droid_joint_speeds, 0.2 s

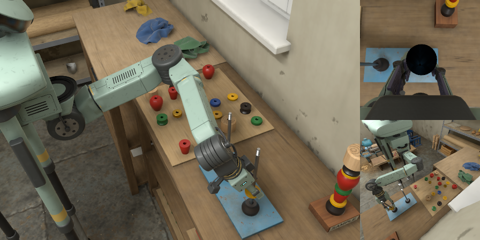R joints 4 106 91 103 105 92 78, 632 -425 126, 52 -4 -85, -8 -100 0, 42. Torso joints 595. Base. Camera 217 -881 953, 30 67 -68, 89 -46 -6

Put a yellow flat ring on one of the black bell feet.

[0.03, -0.21, 0.22, 0.07, 0.25, -0.13, -0.15, 0.72, 0.004, 0.000, 0.000, 0.00]
